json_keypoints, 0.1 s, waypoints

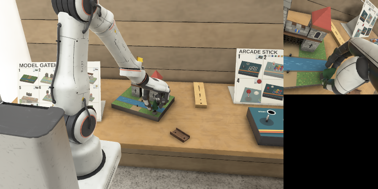R 514 -186 81, 4 -1 -100, 70 -71 4, 32, tips 21 40 177, 34 94 178, 9 93 178, -14 57 91, -30 55 82. Base. Camera -521 -351 794, 83 18 -53, 21 -98 -1
{"arm": {"points": [510.2, -184.3, 201.2, 496.2, -167.3, 80.4, 532.8, -204.7, 82.2], "thumb": [21.4, 39.7, 176.7], "index": [33.6, 93.5, 177.9], "middle": [9.1, 93.3, 177.8], "ring": [-14.3, 56.9, 90.6], "little": [-30.4, 55.4, 82.0]}, "base": [0.0, 0.0, 0.000]}

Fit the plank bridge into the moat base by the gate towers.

{"arm": {"points": [510.9, -186.2, 202.1, 496.7, -167.6, 81.5, 533.3, -204.7, 82.8], "thumb": [21.3, 40.0, 176.7], "index": [33.5, 93.4, 177.9], "middle": [9.1, 92.9, 177.8], "ring": [-14.3, 56.6, 92.9], "little": [-30.5, 55.7, 84.2]}, "base": [-0.3, 0.5, 0.000]}
